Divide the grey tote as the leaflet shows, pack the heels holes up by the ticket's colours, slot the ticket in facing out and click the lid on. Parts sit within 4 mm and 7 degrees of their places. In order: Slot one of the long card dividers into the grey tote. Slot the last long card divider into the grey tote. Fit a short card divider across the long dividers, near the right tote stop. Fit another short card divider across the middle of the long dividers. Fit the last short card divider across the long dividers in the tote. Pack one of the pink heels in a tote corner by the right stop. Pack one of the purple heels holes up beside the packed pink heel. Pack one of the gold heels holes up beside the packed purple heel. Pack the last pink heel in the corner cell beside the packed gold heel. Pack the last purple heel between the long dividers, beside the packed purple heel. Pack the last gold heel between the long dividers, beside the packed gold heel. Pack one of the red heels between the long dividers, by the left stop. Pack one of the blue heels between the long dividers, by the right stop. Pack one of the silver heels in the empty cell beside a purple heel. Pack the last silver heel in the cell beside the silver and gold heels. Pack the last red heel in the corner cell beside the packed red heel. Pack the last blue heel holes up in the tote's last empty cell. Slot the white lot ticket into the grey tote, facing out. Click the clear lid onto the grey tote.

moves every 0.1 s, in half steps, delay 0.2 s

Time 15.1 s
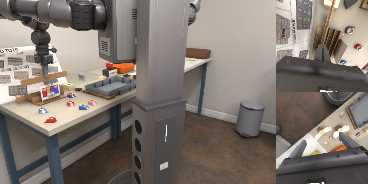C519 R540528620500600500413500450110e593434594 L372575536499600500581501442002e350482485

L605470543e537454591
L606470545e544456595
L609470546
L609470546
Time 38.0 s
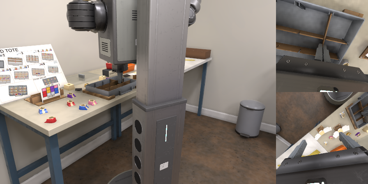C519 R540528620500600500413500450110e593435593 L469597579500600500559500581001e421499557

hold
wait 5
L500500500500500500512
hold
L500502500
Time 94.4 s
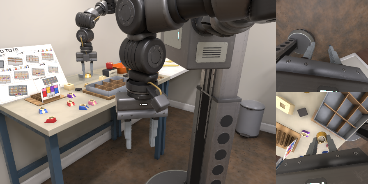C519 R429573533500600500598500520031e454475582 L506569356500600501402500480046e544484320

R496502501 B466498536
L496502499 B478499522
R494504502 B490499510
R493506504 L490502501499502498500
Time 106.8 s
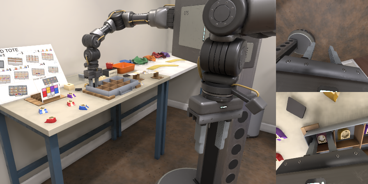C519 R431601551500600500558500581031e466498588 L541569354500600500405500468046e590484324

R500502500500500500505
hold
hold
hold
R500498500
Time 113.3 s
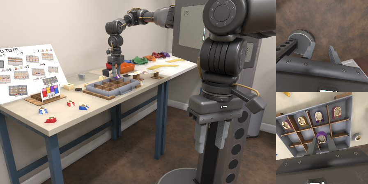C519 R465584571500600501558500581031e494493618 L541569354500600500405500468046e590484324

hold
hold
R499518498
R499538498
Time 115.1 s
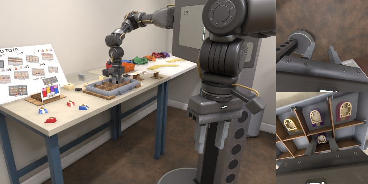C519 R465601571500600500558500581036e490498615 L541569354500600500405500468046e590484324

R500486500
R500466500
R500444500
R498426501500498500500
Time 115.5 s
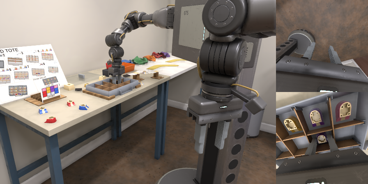C519 R465600571500600500558500581036e490498615 L541569354500600500405500468046e590484324

R482428503500490500500
R458444505502480499500
R435466508502470499500
R425484509500464500500
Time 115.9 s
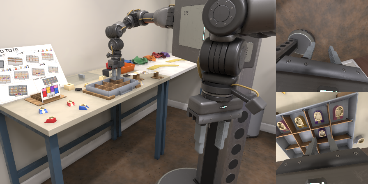C519 R463585571499600500554501584036e493493618 L541569354500600500405500468046e590484324

R421494510499460498500
R419500510500460500500e462486466
R417502509500460500500
R415502510501460502500
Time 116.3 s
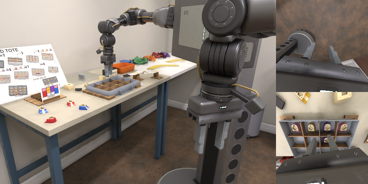C519 R448582573501600500532500595036e486491612 L541569354500600500405500468046e590484324

R415506510501458502500
R418510511501458502500
R420514512502460499500
R423520509500462500500
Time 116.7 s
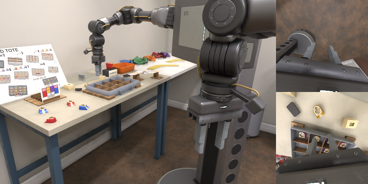C519 R431583576500600500504500600036e477490603 L541569354500600500405500468046e590485324

R437526507501468502500
R458532505501478502500
R478526505501490502500
hold
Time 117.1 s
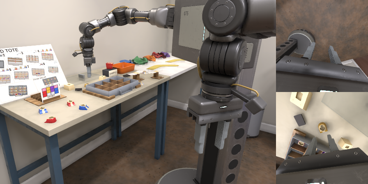C519 R418587578501600500482501598036e470492594 L541569354500600500405500468046e590485324

hold
hold
hold
R500512500500500500510
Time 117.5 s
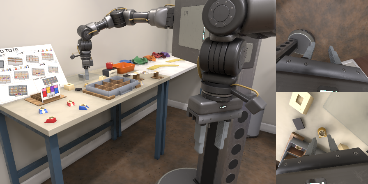C519 R415590578500600500477500597036e469494592 L541569354500600500405500468046e590485324

R500528500
R501544502
R498550501
R498544501
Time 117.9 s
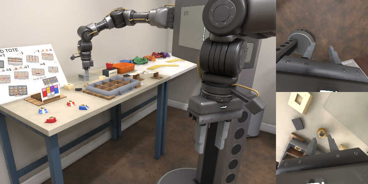C519 R415593578500600500477500597043e468495591 L541569354500600500405500468046e590485324

R500530500
R502514499
hold
hold
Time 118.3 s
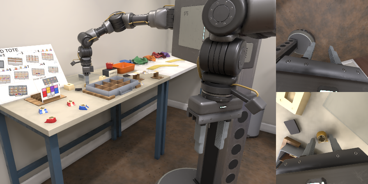C519 R415602578500600500477500597046e467501589 L540569354500600500405500468046e590485324

R500500500500500500480
hold
hold
hold
hold
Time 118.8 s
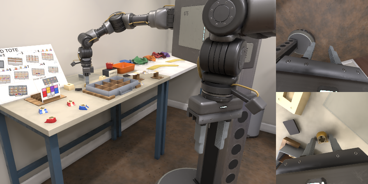C519 R415602578500600500477500597038e467501589 L541569354500600500405500468046e590485324

hold
R500496500500500500494
R500478500
R502456499
R508432498500504500500
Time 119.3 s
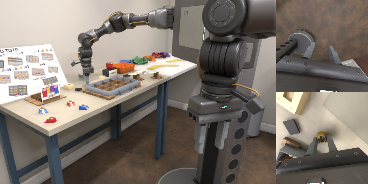C519 R415601578500600500477500597031e467501589 L541569354500600500405500468046e590485324

R517420493500510500500
R536418480500522500500e525450534
R558430471502534499500
R579450459499548498500
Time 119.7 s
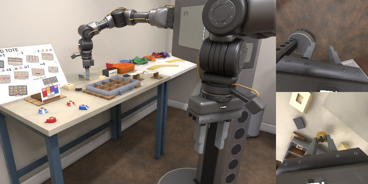C519 R417588577499600500482500598031e470494593 L541569354500600500405500468046e590485324

R594470452499556498500
R601488448499562498500
R603500447499564498500
R601514448499562498500
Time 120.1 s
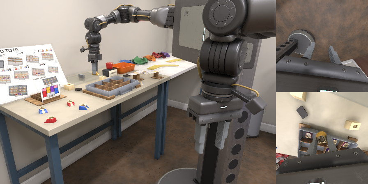C519 R435578567499600501521500598031e478489604 L541569354500600500405500468046e590485324

R592522453499554498500
R565530465499538498500
R538532480497524499500e497506499
R514522491e497502499
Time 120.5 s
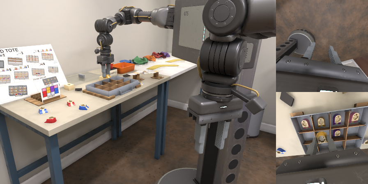C519 R453582558500600501554500584031e480492606 L541569354500600500405500468046e590485324

hold
R502502499
hold
hold
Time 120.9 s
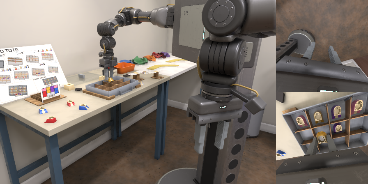C519 R454585557500600500558500581031e480492606 L541569354500600500405500468046e590484324

R500518500
R500540500
R500560500
R500566500
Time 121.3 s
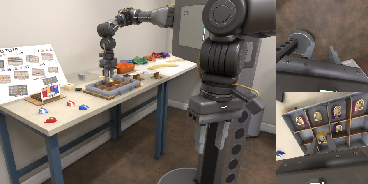C519 R455588557500600500558500581031e479494605 L541569354500600500405500468046e590484324

R501558502
R501544502501500502500
R500522500
hold
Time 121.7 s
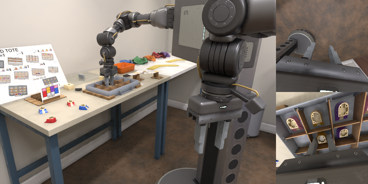C519 R454600557500600500558500582031e478499603 L541569354500600500405500468046e590484324

hold
R500500500
hold
R500500500500500500510
R500500500500500500505
hold
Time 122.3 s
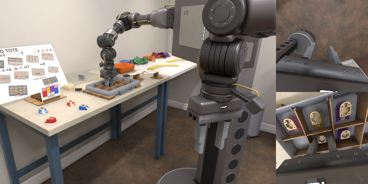C519 R455601557500600500558500582031e477500603 L541569354500600500405500468046e590484324

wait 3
R500498500
hold
R500488500
R500470500
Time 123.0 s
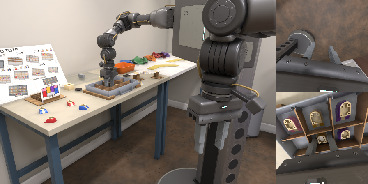C519 R454601557500600500558500582036e477500603 L541569354500600500405500468046e590484324

R500450500
R502434499
R492432488500502500500
R474440464500504500500e477466472 Le502500499
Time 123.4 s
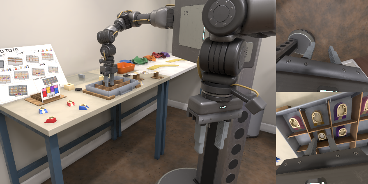C519 R454594557500600500558500582036e478497604 L541569354500600500405500468046e590484324

R457460442501508497500
R446476427502510499500
R442490420500510500500
R441496418500510500500
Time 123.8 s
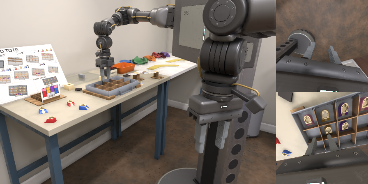C519 R447583547500600500562500579036e472491596 L541569354500600500405500468046e590484324

R438500415500512500500
R437502413500512500500
R434504409498512501500e461500401
R435506411498512501500
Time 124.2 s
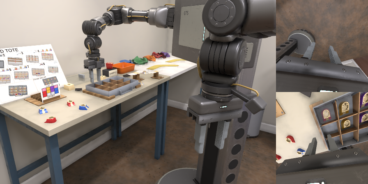C519 R434582530501600501568499574036e462491578 L541568354500600500405500468046e590484324

R435506413501512502500
R437510411501512502500
R438514415501510502500
R445522423500510500500
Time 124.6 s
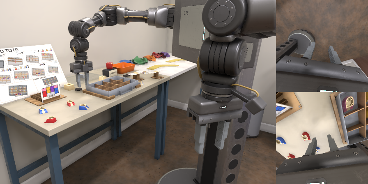C519 R421584513501600500574499568036e455492556 L541569354500600500405500468046e590484324

R456526440501508502500
R472530463
R485522486499502503500
R495512497
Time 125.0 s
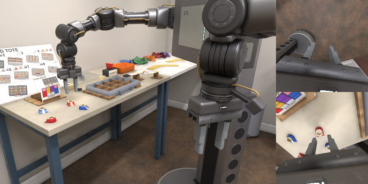C519 R412588500501600501577499564036e454496540 L541569354500600500405500468046e590484324

hold
hold
hold
R499512503500500500510
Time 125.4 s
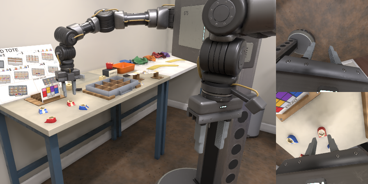C519 R411590500500600500577500563036e454499536 L541569354500600500405500468046e590484324

R497526505
R499542504
R499550503
R500546500
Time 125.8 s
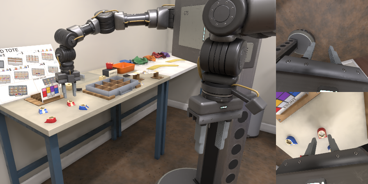C519 R411593500500600500577500563045e454500536 L541569354500600500405500468046e590484324

R500532500
R500514500
hold
hold
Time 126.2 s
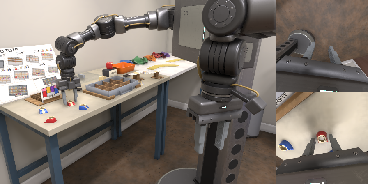C519 R410602500500600500577500563046e455506533 L541569354500600500405500468046e590484324

R501500502500502500480
hold
R500500500500500500500
hold
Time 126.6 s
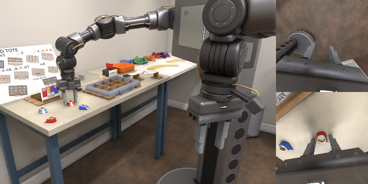C519 R411602500500600500578500563032e455507534 L541569354500600500405500468046e590484324

R500496500
R500478500500500500494
R503456503
R515440521500496500500
R531436540500492500500e493442578
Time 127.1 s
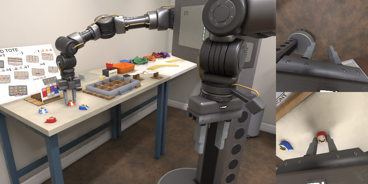C519 R411600500500600500578500563031e455506534 L541569354500600500405500468046e590484324

R549446562500490500500e499448603
R560458578499486498500
R567468588499484498500
R570474591499484498500
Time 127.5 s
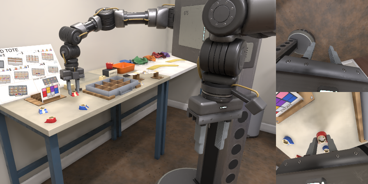C519 R416589507499600500575501566031e454496548 L541569354500600500405500468046e590484324

R573478594501484497500
R573482594501484497500
R570490591500484500500
R563500583500484500500
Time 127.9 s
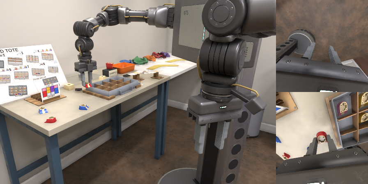C519 R430583525500600500567500574031e459491572 L541569354500600500405500468046e590484324

R548512560501488497500
R528522535
R510518513e505502509
R503508503500500500500
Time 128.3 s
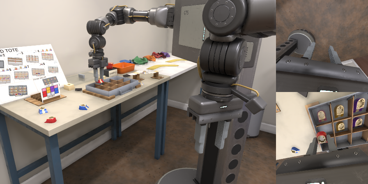C519 R443582541500600500559500581031e468491590 L541568354500600500405500468046e590484324

hold
hold
hold
R498520501
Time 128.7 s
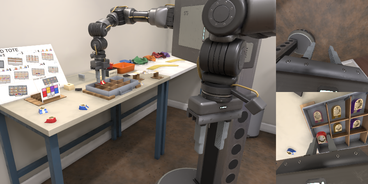C519 R444585542500600500559500581031e469491592 L541569354500600500405500468046e590484324

R498540501
R498560501
R500564500
R500558500
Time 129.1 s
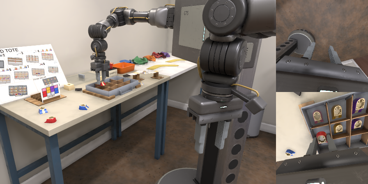C519 R444590542500600500559500581031e468495590 L541569354500600500405500468046e590484324

R500542500
R500522500
hold
hold
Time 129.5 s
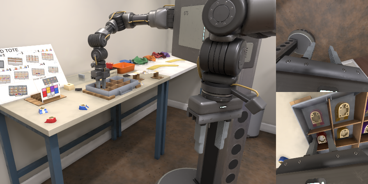C519 R444600542500600500559500581031e467500589 L541569354500600500405500468046e590484324

R500500500500500500510
R500500500500500500505
hold
hold
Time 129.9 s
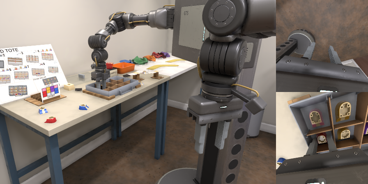C519 R444601542500600500559500581033e467501589 L541569354500600500405500468046e590484324

hold
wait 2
R500498500
R500494500
R500478500
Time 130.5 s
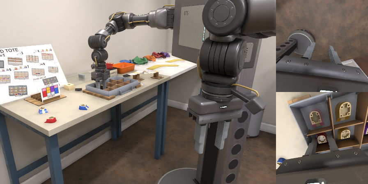C519 R444601542500600500559500581036e467501589 L541569354500600500405500468046e590484324

R500456500
R499434498500498500500
R498424492500496500500e502454506
R493434463500488500500e487458477
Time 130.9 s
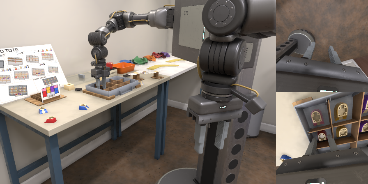C519 R444593542500600500558500581036e468497590 L541569354500600500405500468046e590484324

R485454431500480500500e470468444
R479476406502472499500
R476488394502468499500
R476500388500466500500
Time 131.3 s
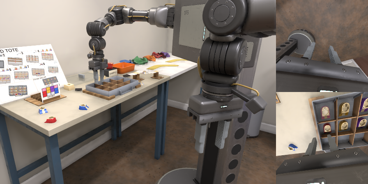C519 R442583533500600500550500587036e465491586 L541568354500600500405500468046e590484324

R475504386498466501500
R475508386500464500500
R475512386500464500500
R476518390500466500500
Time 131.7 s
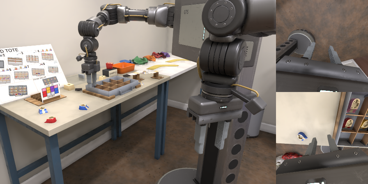C519 R436583508500600500525500597036e456490560 L541569354500600500405500468046e589484324

R478524402498470501500
R484528434498480501500
R491530465498490501500e500512458
R496520489500496500500e500508479
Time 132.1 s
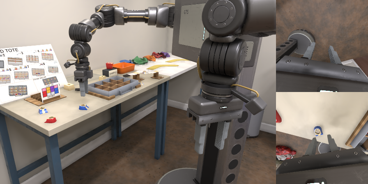C519 R431588489500600500505500600036e454494540 L541569354500600500405500468046e589484324

Re500502492
R500498500
hold
hold
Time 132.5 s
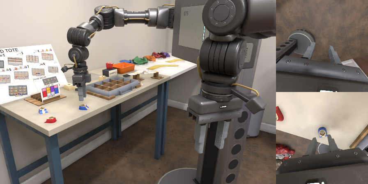C519 R431590487501600500503500600036e454495537 L540568354500600500405500468046e590484324

hold
R499512503501500502510
R497526505
R499542504
R499548503
